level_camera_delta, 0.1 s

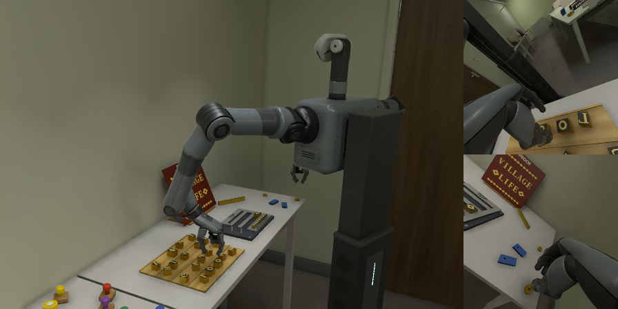R 357 687 2013, -1 100 1, -90 -2 44, 16, tips 17 31 124, 25 63 125, 6 63 125, -13 41 67. L -56 720 1333, 3 100 2, -100 2 9, 21, tips 17 -21 124, 26 -72 125, 6 -44 75, -13 -40 67. Base. Camera 1613, 1 27 96, 100 -2 0

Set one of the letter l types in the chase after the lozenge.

R500500500t500500500i500500500m500500500r500500499 L482505462499529501500t500500500i500500500m500500500r500500500 B500500500
